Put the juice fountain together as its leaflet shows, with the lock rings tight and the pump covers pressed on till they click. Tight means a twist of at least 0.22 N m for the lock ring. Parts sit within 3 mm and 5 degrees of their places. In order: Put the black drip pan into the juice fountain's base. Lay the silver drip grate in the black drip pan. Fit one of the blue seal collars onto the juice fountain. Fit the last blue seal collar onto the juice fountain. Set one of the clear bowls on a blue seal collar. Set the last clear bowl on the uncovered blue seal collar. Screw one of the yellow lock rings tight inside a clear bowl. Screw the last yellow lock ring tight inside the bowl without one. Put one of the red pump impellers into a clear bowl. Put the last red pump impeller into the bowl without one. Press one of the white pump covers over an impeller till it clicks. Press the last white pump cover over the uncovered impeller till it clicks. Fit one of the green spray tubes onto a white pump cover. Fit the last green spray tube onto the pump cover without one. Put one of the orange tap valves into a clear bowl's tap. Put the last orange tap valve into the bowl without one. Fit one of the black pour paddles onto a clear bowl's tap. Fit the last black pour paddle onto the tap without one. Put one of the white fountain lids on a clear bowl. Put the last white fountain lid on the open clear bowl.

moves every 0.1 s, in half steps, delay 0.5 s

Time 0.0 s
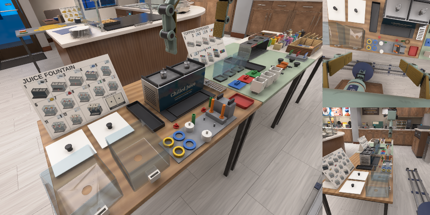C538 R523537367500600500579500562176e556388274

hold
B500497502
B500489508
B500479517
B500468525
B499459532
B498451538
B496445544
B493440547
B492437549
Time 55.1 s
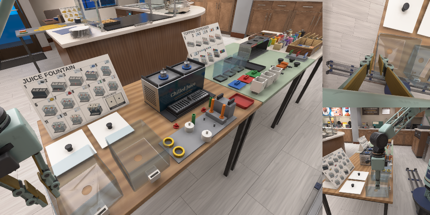C538 R416609302500600500571500570020e516465281

R500500500500500500480
R500500500
hold
hold
hold
hold
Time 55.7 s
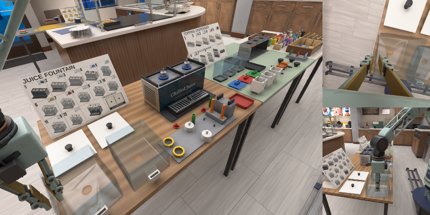C538 R416614302500600500571500570020e515467281

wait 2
R500486500
R500470500
R500444500
R501424501
R503406503
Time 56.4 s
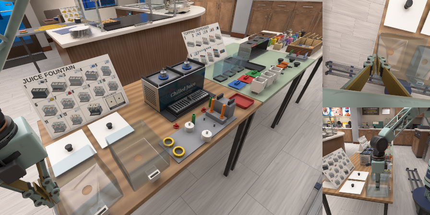C538 R416614302500600500571500570002e515467281

R504406507
R512408519
R522414534
R532428551500500497500
R544446565
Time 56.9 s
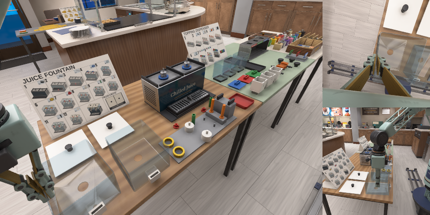C538 R417603302499600499571501570003e519462281

R551464578502502496500
R556472584
R557476585503502497500
R557476585
R559474587503502495500
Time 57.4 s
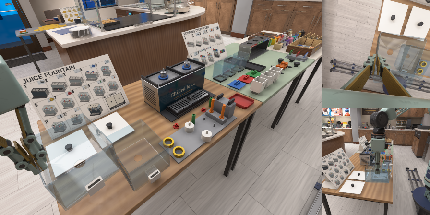C538 R421580309499600499571501570003e529452283

R559474587503504495500
R557476585
R557474585504502496500
R556476587504502496500
R557476585
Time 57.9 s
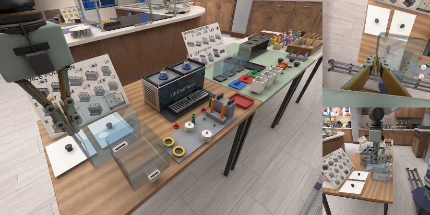C538 R436572331498600499572502569003e540445293

R557476585504502496500
R557476585
R557476585504502496500
R557474585
R556474587503504497500
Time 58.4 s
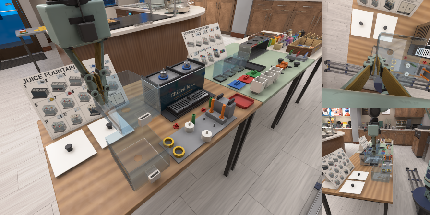C538 R451567353499600499573501568003e550441303

R557476585
R557480585504502496500
R557482585
R556488587504502496500
R557494588
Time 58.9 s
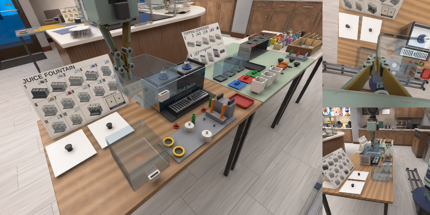C538 R468560379500600500574500567003e559439313

R559496587503502497500
R559498587504504496500
R557500588
R557500588504502496500
R560498588
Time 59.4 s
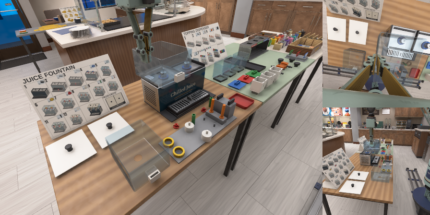C538 R484555403501600500576499565003e566440324

R560498588504502499500
R559500587504504496500
R558500583
R544510571
R535518552
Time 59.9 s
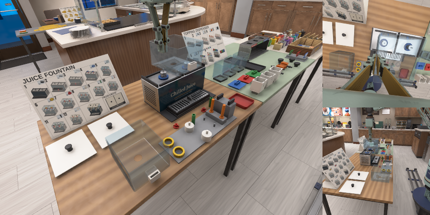C538 R500555428502600500577499564003e572445338

R519528531
R508532512
R500528500
R499518499
hold
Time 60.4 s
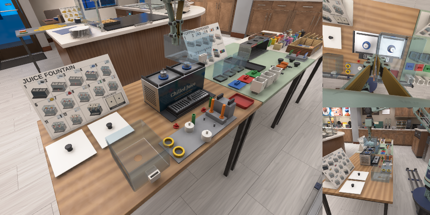C538 R515556450502600500578498562003e577453352

hold
hold
R499500499501502499500
R499504496
R499508496
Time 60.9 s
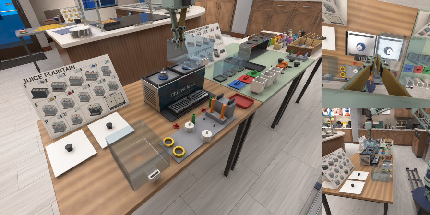C538 R518564455503600502578497562003e577455355

R499508499503500497500
R500508500
R500508500
R500508500
R500508500
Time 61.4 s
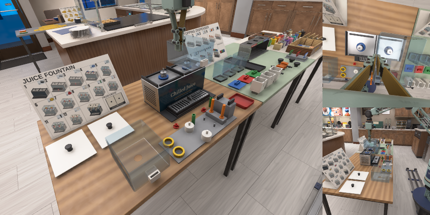C538 R518565454502600502579497561003e577455355

R500508500
R500508500
R501508499
R501508499
R500506500
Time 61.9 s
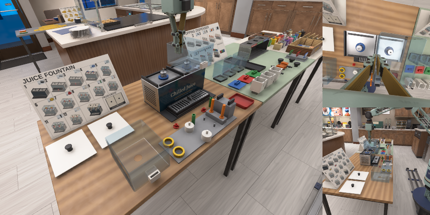C538 R518568454503600502579496561003e577455355

R500506500
R500508500
R500508500
R500498500
hold
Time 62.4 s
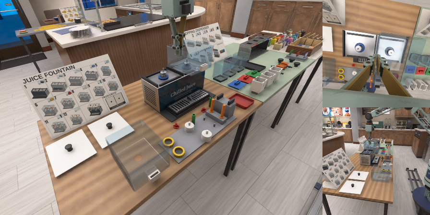C538 R518571454502600503579496561003e577456355

hold
hold
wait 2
R500498500501500499510
R500500500500500500506
hold
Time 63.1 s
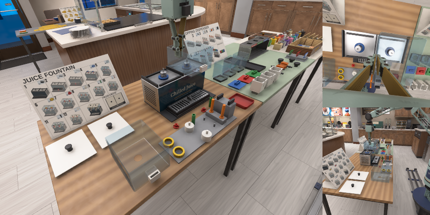C538 R518572454503600502579496561003e576456356

hold
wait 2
R500498500
R500490500
R500480500
R500464500
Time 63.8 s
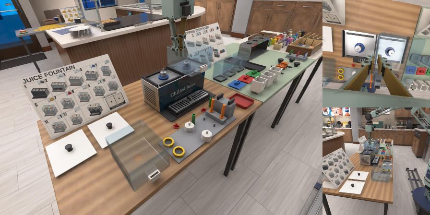C538 R518572454502600502579497562012e576456356

R499452496
R492452483
R482462468500502500508
R469482444
R462502424
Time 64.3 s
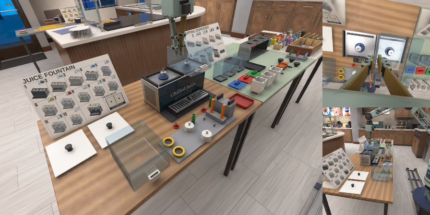C538 R518570454503600503579496562012e577456355

R457518415
R454524412
R453530411496500501500
R454530410
R455530411
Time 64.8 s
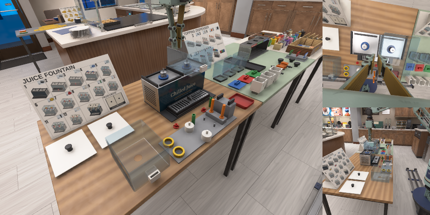C538 R514559447502600503579497561013e577450349

R453530411
R453530411
R454530412497500503500
R454530412
R454530410
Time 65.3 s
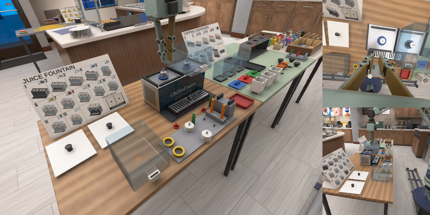C538 R502567423502600503579496561020e572443335

R454530410
R453528411
R453530411496500501500
R453532411
R454532412497500503500
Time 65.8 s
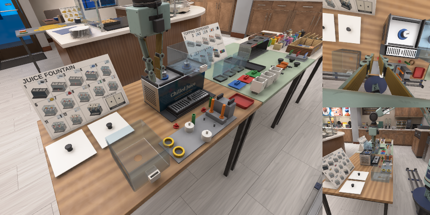C538 R489575398502600503579497561020e566440323

R454530412
R455530411
R453530411496500504500
R453530411
R454530412
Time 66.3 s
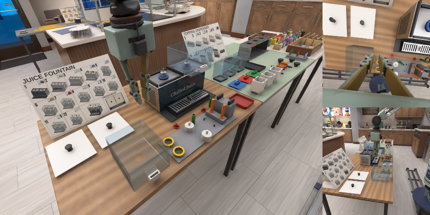C538 R477583376502600502579497561020e557440313

R460534423
R469532439
R479526462
R490518482
R496510496
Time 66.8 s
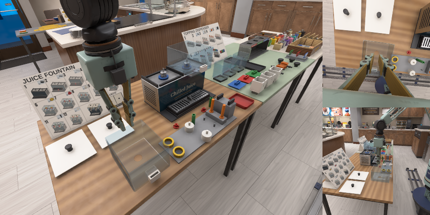C538 R463592349501600502580498561020e549441302

R500504500
hold
hold
R500508500
R500520500
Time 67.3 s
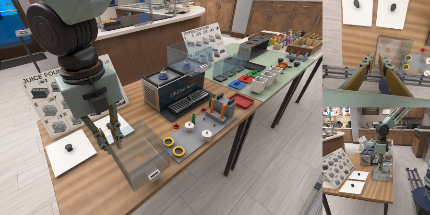C538 R455600334501600501580499561020e542444296

R500534500
R500544500
R499546499499500501500
R499540499
R501528499
